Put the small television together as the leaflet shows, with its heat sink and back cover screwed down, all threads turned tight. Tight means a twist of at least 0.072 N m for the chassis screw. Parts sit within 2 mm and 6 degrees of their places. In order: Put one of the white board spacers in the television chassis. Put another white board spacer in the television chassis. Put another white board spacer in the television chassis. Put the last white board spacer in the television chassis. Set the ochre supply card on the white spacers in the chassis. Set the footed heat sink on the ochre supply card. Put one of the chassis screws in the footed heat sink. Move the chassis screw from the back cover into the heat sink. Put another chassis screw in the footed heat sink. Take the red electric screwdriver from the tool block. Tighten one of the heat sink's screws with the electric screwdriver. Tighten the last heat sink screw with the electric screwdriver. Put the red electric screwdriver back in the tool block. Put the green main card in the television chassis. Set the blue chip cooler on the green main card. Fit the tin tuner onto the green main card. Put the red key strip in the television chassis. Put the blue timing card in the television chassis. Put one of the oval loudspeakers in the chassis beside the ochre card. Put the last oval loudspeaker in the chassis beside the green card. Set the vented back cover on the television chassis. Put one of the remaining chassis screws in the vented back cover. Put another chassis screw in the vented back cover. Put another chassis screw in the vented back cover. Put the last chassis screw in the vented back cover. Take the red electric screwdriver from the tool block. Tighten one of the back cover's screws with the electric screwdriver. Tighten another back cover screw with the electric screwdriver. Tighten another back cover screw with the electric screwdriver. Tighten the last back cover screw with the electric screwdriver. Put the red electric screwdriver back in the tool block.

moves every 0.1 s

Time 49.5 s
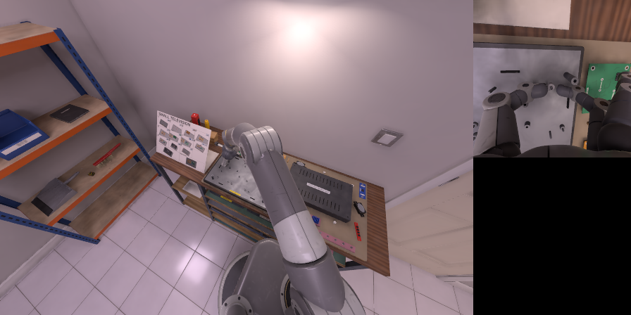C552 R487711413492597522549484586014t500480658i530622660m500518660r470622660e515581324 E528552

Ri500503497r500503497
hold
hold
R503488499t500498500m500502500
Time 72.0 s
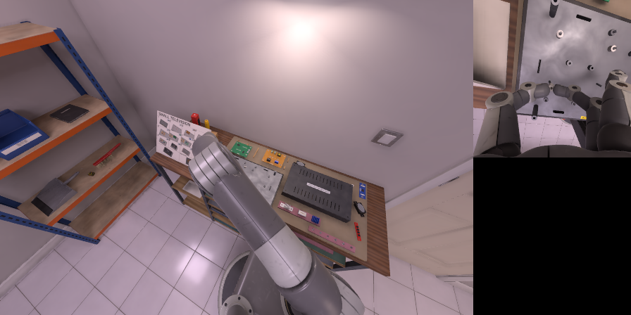C552 R475704390515598514594490468004t500484658i530611668m500512661r470611667e486577304 E528552

R500507501
R501507500
R501506499
R500506500
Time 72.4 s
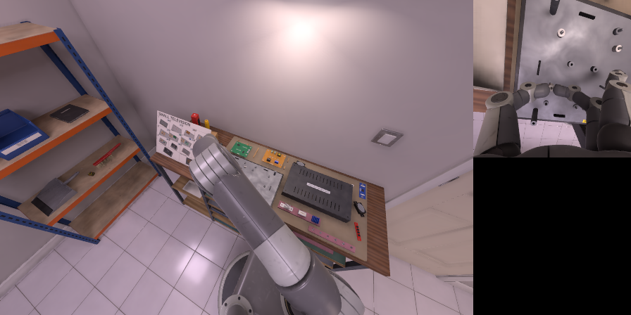C552 R475707390515598514594490468004t500484658i530611668m500512661r470611667e486579305 E528552

R500507500
R501508500
R501507500
R500506500
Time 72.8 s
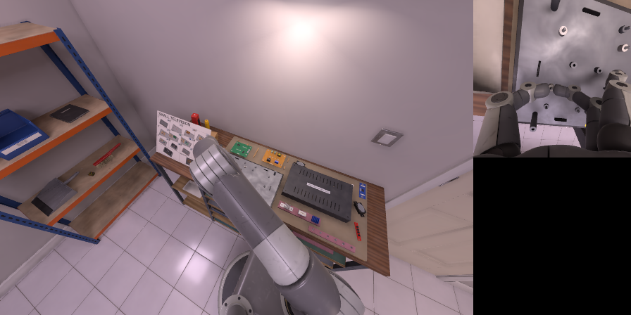C552 R475711390515598514594490468004t500484658i530611668m500512661r470611667e485581306 E528552

hold
hold
hold
hold
Rt500501499i500503498m500498499
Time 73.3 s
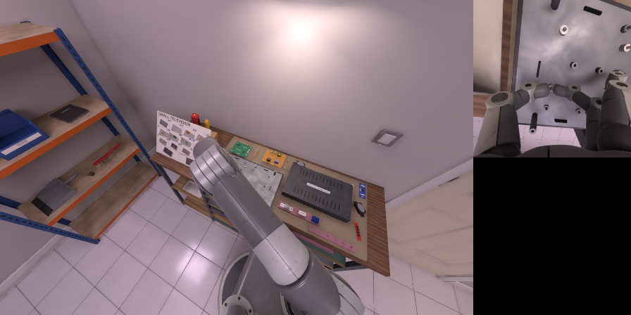C552 R475711390515598514594490468004t500484658i530611668m500512661r470611667e485582306 E528552

Rt500499500i500501500m500499500
Rt500498500m500502500
Rt500497500m500503500
Rt500496500i500498501m500505500
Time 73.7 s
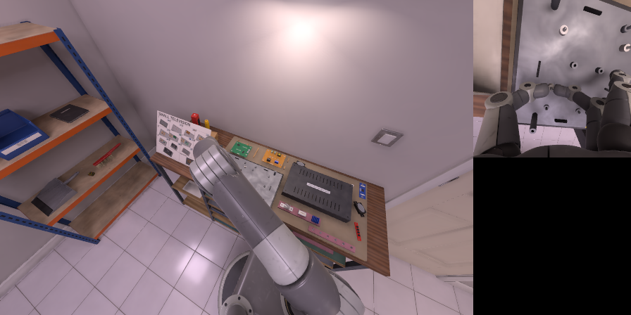C552 R475711390515598514594490468007t500483658i530611668m500513661r470611667e485582306 E528552

Ri500507495m500506500r500506495
Ri500510492m500504500r500510493
Ri500512491r500511492
Rr500508494
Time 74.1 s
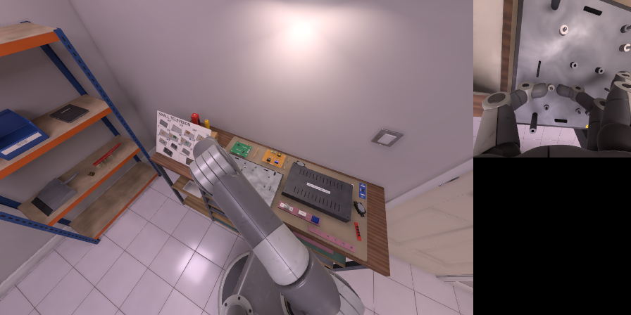C552 R475711390515598514594490468015t500480658i530618663m500518661r470621661e485582306 E528552

hold
Ri500505496r500502498
Ri500504496m500500499
hold
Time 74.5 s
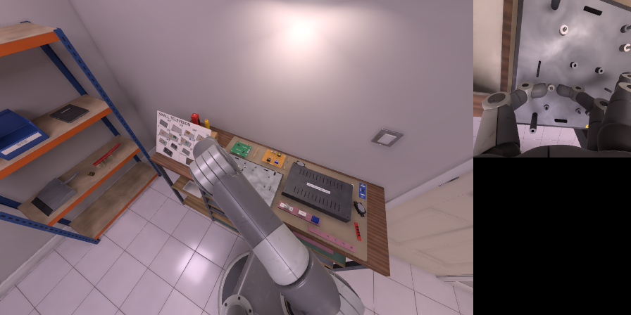C552 R475711390515598514594490468015t500479658i530623659m500518661r470623659e485582306 E528552

Rt500501500r500502498
Rr500503497
R502493500t500499499m500502500
R504481500
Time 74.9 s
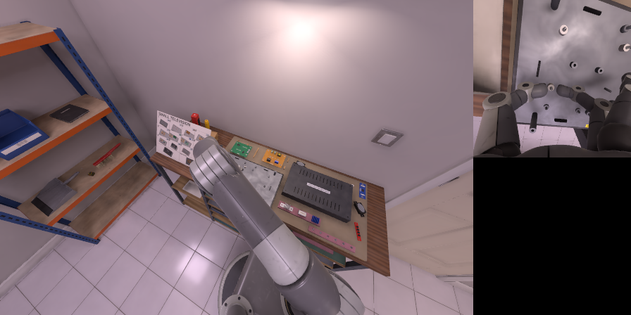C552 R476710390515598514594490468015t500480658i530624657m500518660r470622659e485581306 E528552

R514473498500501500500t500498500
R532472496500503500500t500499500r500504496
R548477495499505500500
R558484493499506500500
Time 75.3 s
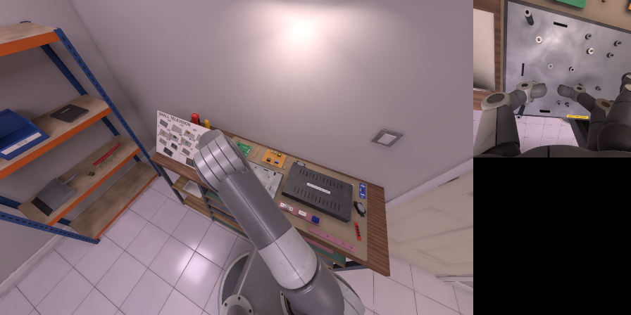C552 R488699389515598513593490464018t500479658i530624657m500520660r470622659e491570304 E528552

R562491493500506499500
R563495492500506499500
R564497493499507500500
R564498493499508500500
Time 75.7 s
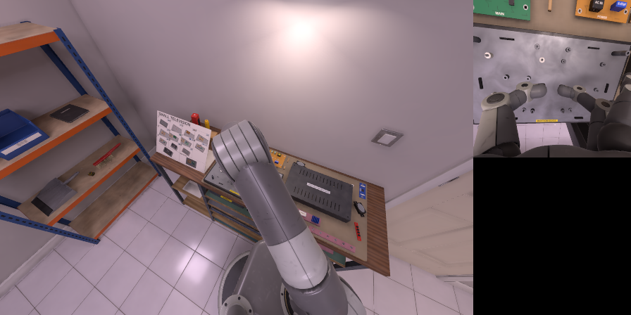C552 R516696386516598511589490456018t500479658i530624657m500520660r470622659e503561305 E528552

R563500493500508500500
R563500492500507499500
R564500492500508499500
R563499493500509500500
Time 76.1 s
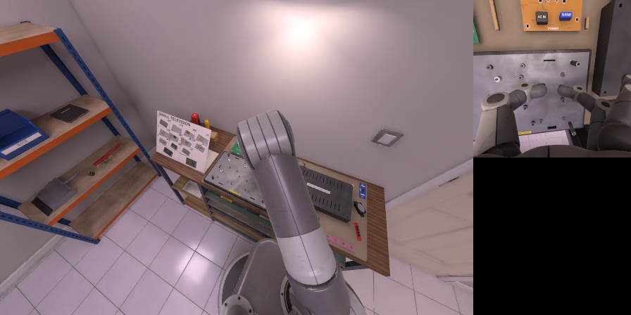C552 R544696382518598510583490445018t500479658i530624657m500520660r470622659e514557309 E528552

R564500493499509500500
R564500493500508500500
R564500492500508499500e534499510
R563499492500509499500
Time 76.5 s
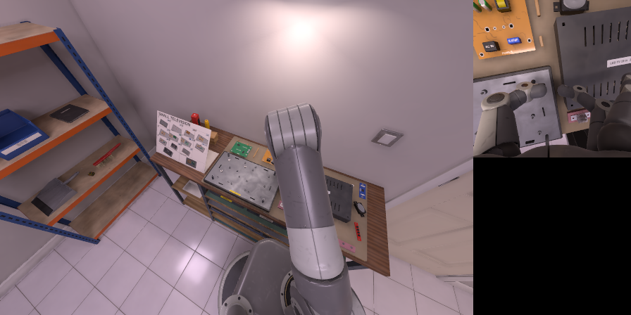C552 R573696378519598507575490435018t500479658i530624657m500520660r470622659e529556313 E528552

R563500493500509500500
R563500493500509500500
R563500493500509500500
R563500492500508500500
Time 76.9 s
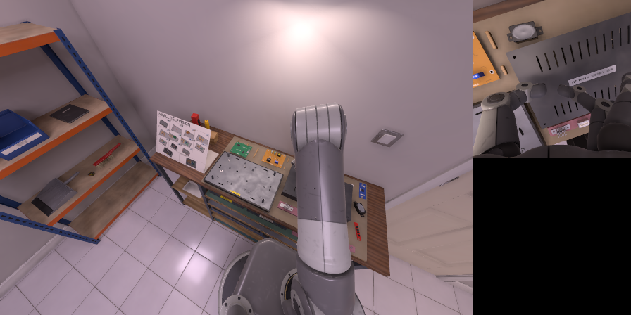C552 R601696375519598504565490425018t500479658i530624657m500520660r470622659e544559317 E528552

R564499493500508499500
R564500493500508499500
R563500493500508500500
R563501493501508500500
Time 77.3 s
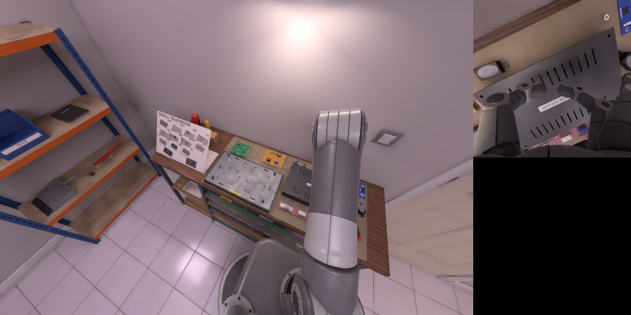C552 R629696371520598501556490418018t500479658i530624657m500520660r470622659e560564320 E528552

R564502493501507499500
R563506492500507499500
R559511493500506500500
R555515494501505500500
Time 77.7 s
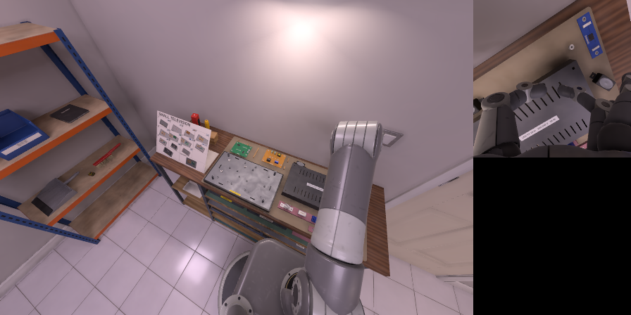C552 R657699368520598499547489412018t500479658i530624657m500520660r470622659e577575321 E528552

R548519494501505499500
R538521495500504499500
R528521497500503499500
R522518498501502499500
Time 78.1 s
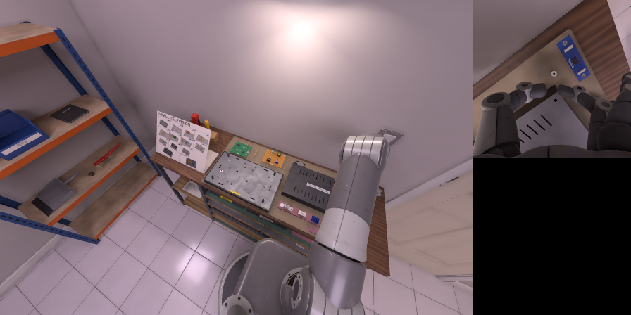C552 R674708365520598497541489409018t500479658i530624657m500520660r470622659e590589321 E528552

R514512499
R505505499
hold
hold
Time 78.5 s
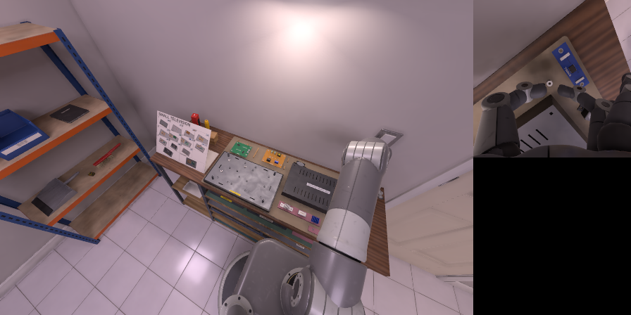C552 R678711365520598498540490409018t500479658i530624657m500520660r470622659e593592321 E528552

hold
hold
hold
hold
R501504501
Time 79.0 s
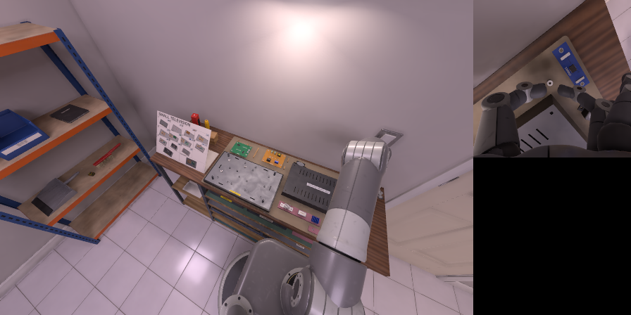C552 R678711365520598498540490409018t500479658i530624657m500520660r470622659e593592321 E528552

R501509501
R500511500
R500510500
R500508500
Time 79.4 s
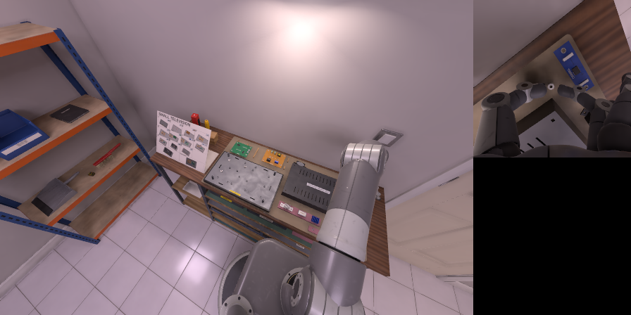C552 R678716365520598498540490409018t500479658i530624657m500520660r470622659e594595322 E528552

R500506500
hold
hold
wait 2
Rt500504500m500496500r500503498
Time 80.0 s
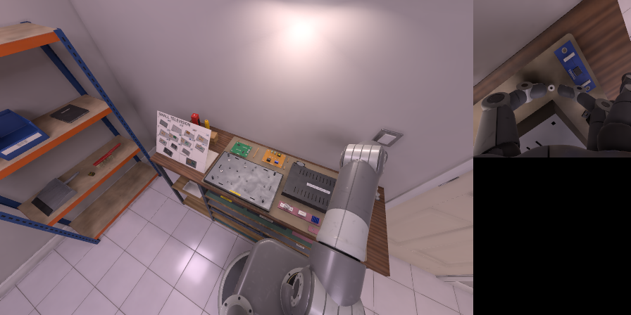C552 R678717365520598498540490409018t500479658i530624657m500520660r470622659e594596322 E528552

R500500500t500505500m500495500
Rm500495500
Rt500504500m500495500
Rt500503500m500495500
